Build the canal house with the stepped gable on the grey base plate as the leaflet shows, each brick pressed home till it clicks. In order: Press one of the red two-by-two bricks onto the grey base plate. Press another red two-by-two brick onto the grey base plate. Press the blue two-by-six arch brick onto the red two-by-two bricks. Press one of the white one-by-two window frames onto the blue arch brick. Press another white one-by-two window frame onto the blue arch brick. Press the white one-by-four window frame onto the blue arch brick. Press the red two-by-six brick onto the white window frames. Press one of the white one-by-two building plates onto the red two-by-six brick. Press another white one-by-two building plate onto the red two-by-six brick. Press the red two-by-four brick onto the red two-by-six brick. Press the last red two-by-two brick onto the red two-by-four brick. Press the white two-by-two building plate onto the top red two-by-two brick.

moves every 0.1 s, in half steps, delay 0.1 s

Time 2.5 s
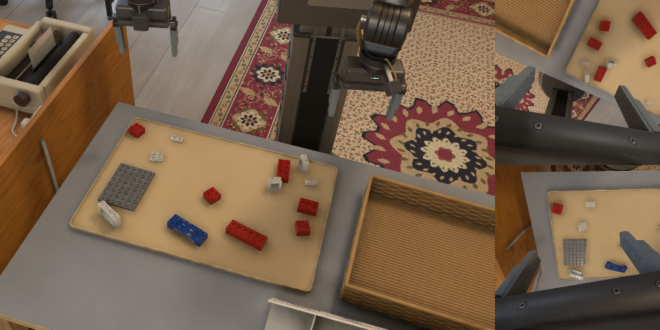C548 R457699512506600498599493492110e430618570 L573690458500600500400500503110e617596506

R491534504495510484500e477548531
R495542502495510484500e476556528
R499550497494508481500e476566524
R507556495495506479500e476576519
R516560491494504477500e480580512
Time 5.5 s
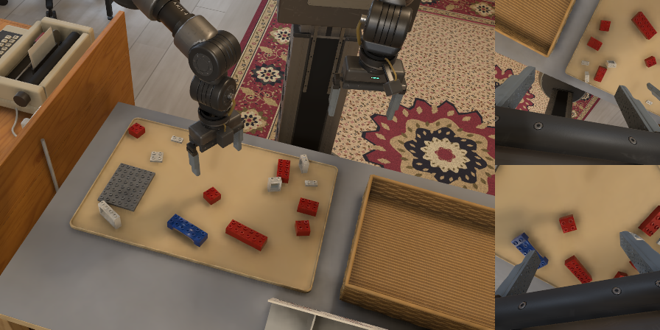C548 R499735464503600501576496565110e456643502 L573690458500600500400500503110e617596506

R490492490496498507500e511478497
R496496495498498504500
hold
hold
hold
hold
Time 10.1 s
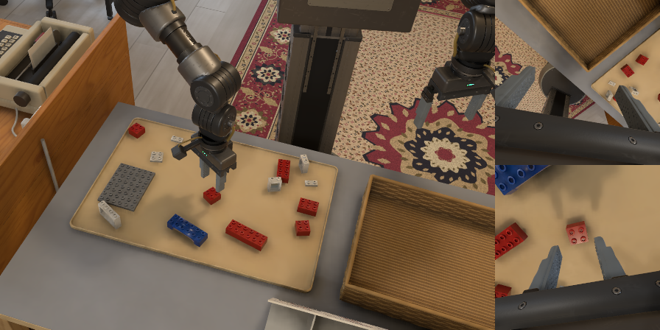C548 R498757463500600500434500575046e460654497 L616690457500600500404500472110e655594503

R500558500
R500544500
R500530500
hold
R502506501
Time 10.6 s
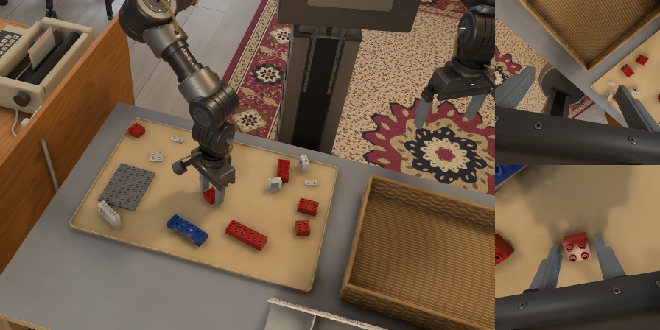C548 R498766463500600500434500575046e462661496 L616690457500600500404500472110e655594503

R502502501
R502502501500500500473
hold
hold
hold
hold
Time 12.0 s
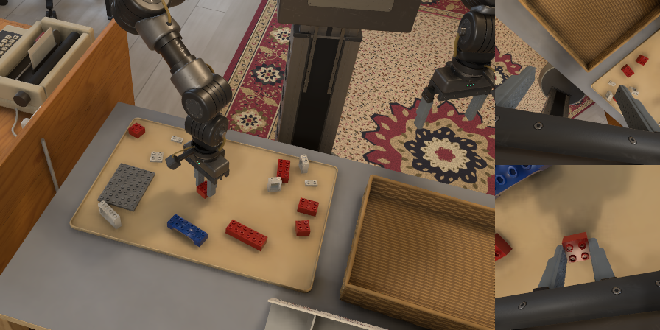C548 R489761465500600500427500568030e455657501 L617690457500600500404500472110e655594503

R377496532500462500500e418500577
R373502534500462500500e424504580
R376502534500462500500e434506578
R386502532499464502500
R396504529499468502500
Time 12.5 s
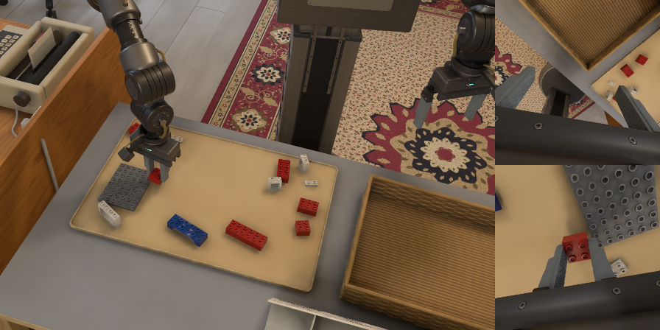C548 R458761473500600500409500541030e437659520 L616690457500600500404500472110e655594503

R426508520500478500500
R452514513502486501500e483514523
R479514505
hold
hold
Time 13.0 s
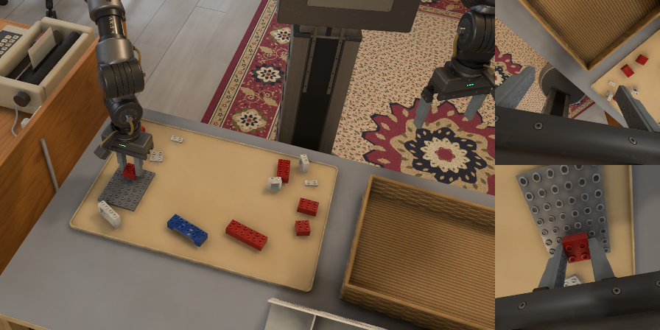C548 R447763476500600501405500530030e433661526 L616690457500600500404500472110e655594503

R503500499
hold
hold
R501506498
R503510499498498499500
R502510501
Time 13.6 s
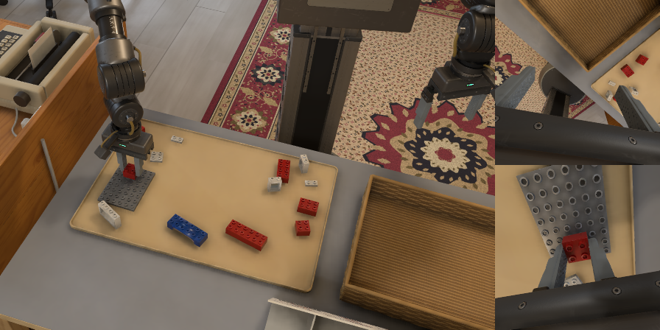C548 R447763476500600500405500530030e434662525 L616690457500600500404500472110e655594503

R502510501
R500512500
R500516500
R497518501
R497522501
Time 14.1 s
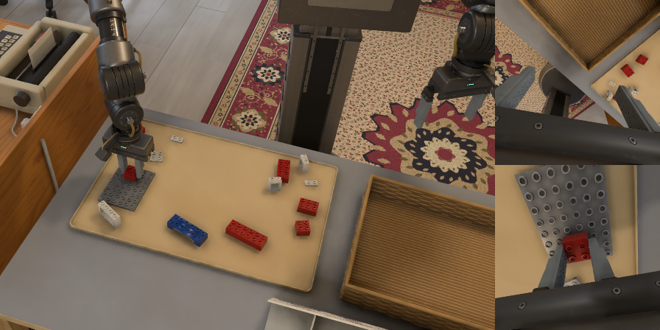C548 R447764476500600499405500530030e434663525 L617690457500600500404500472110e655594503

hold
hold
R497510501
R500502500500500500514
hold
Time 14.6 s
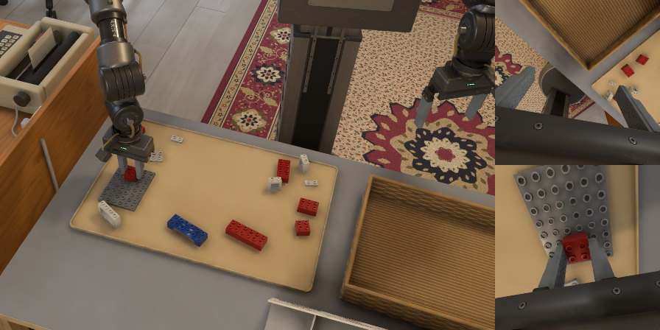C548 R447765476500600500405500530030e434663525 L617690457500600500404500472110e655594503

hold
hold
R502496501
R500486500
R499472502
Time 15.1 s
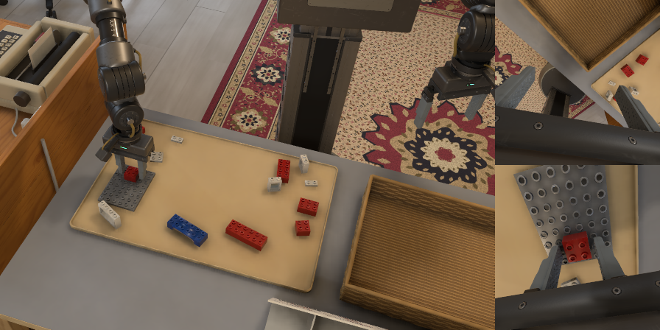C548 R447764476500600500405500530044e433662526 L617690457500600500404500472110e655594503

R498454521500506500500 L500502500
R498444546500510500500
R495462581502518501500
R492488604502522501500
R491506620501524498500
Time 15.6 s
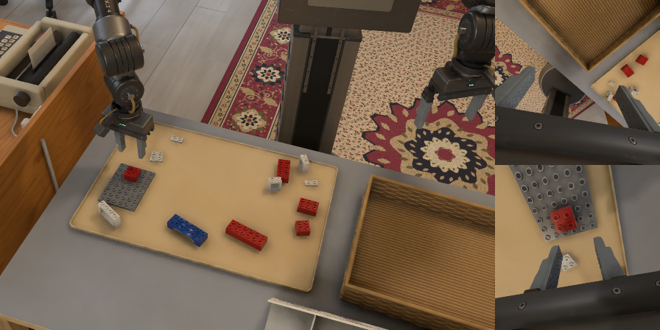C548 R447754490499600500408500540044e426659540 L617690457500600500404500472110e655594503

R491510620501524498500
R491514611500524500500
R493516594500520500500
R498522564502514501500
R500524534
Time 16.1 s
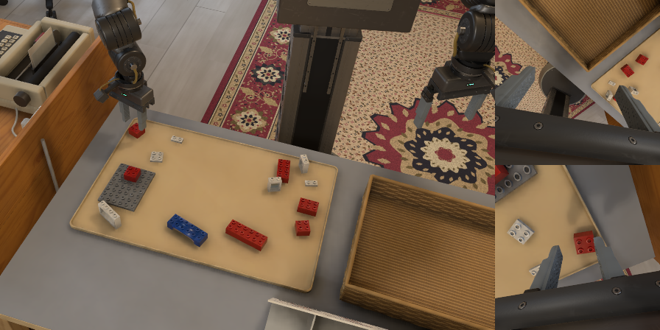C548 R445757515500600499417500556044e421662564 L616690457500600500404500472110e655594503

R499518511501502498500
R499510502
hold
hold
hold
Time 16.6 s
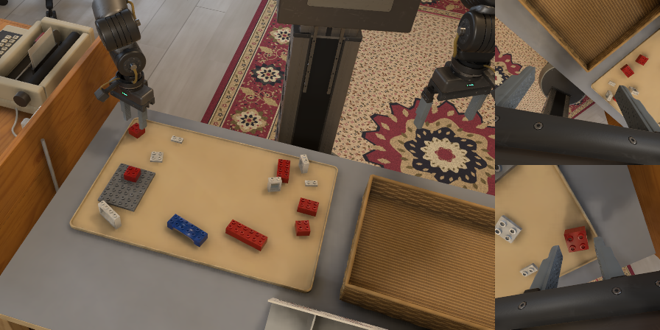C548 R444759517500600500417500556044e420663565 L616690457500600500404500472110e655594503

R503518499502502501500
R503536499501504503500
R503540499
R500532500500502500500
R500518500
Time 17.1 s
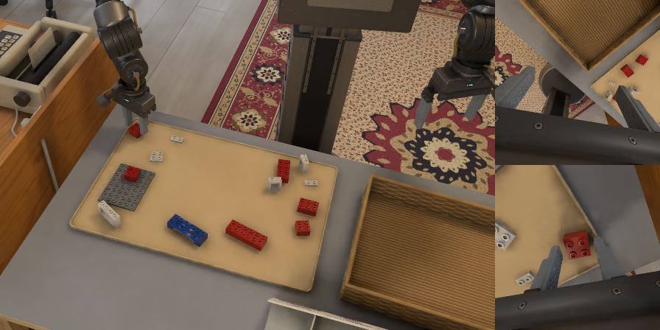C548 R445765516499600500419499558044e421664561 L616690457500600500404500472110e655594503

hold
hold
R500502500498500499474
hold
hold
hold
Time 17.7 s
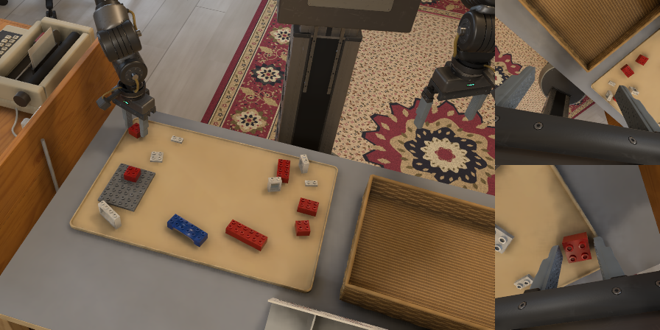C548 R445766516500600500419500558038e421664561 L616690457500600500404500472110e655594503

hold
hold
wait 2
R502488496
R500472487500498500500
R500462457500494500500
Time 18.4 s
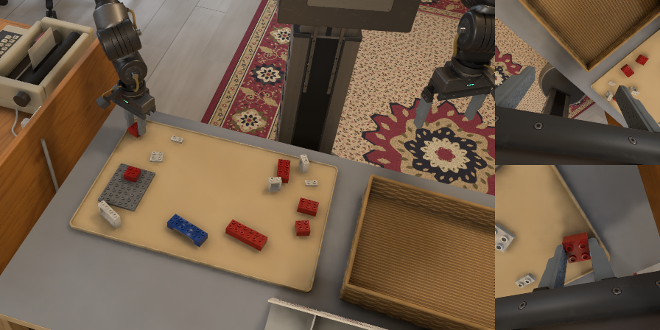C548 R445764516500600500418500558030e421664562 L616690457500600500404500472110e655594503

R498462427502488501500
R497468399502484501500
R496476384500482500500e522480407
R494482379500480500500e531478399
R496486380499480502500
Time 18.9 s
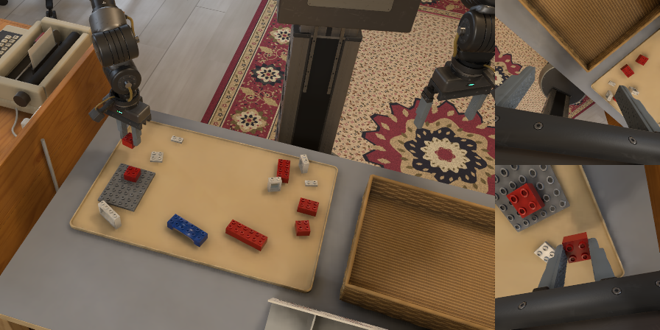C548 R444756492500600501411500546030e426660542 L616690457500600500404500472110e655594503

R496494380499480502500
R497504383499480502500
R496520396500482500500
R498534415498486499500
R498540444497492501500
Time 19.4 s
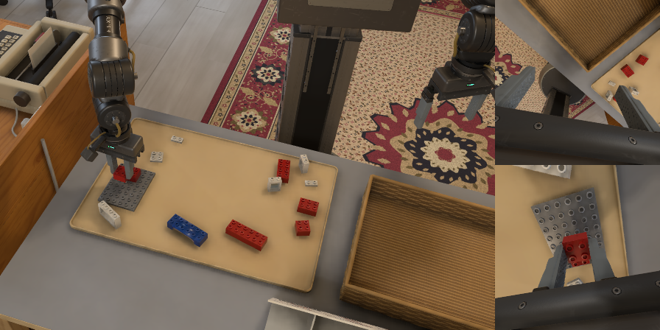C548 R443757466500600501406500533030e436660522 L616690457500600500404500472110e655594503

R498534474499496502500
R497522494499498502500
hold
hold
hold
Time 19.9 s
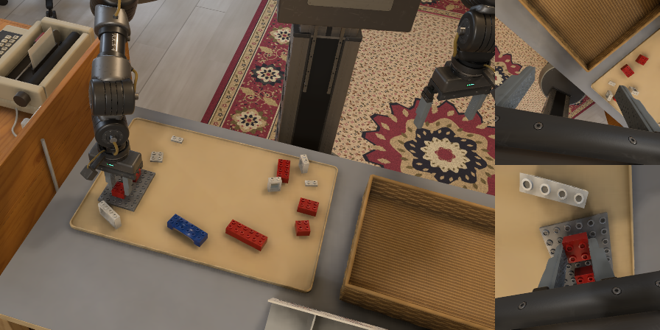C548 R443762461500600500405500530030e442664514 L616690457500600500404500472110e655594503

hold
R500506500
R500510500
R500510500
R500510500
R500512500
R500516500
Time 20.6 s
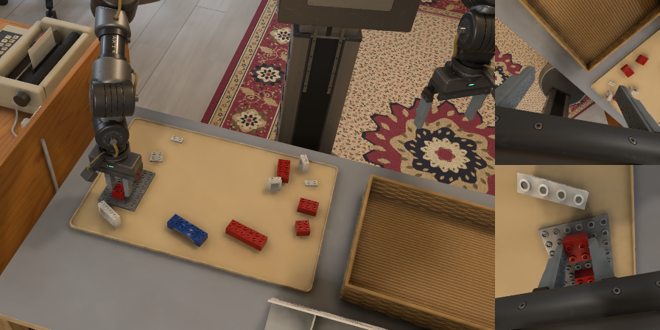C548 R442764461500600500405500530030e442665514 L616690457500600500404500472110e655594503

R500520500
R499522502
hold
R499518502
hold
